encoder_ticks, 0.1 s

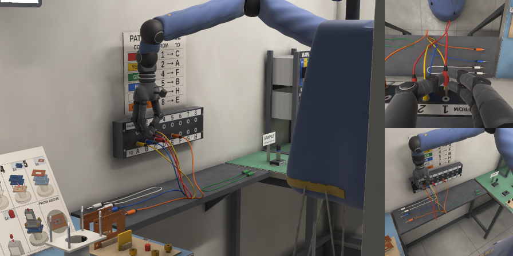R joints 114 13 -114 93 -71 23 81, 791 39 1076, 0 0 -100, 5 100 0, 5, tips 0 -20 175, 15 6 178, -15 8 177. Torso joints 722. Base. Camera -635 1636 1481, 60 -78 -18, -79 -61 0
3350,2196,752,3102,1241,2307,2973,5,0,-20,175,15,6,178,-15,8,177,722,0,0,2048

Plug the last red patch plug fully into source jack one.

3347,2195,754,3093,1238,2307,2988,0,0,9,161,15,-18,165,-15,-13,166,722,0,0,2048
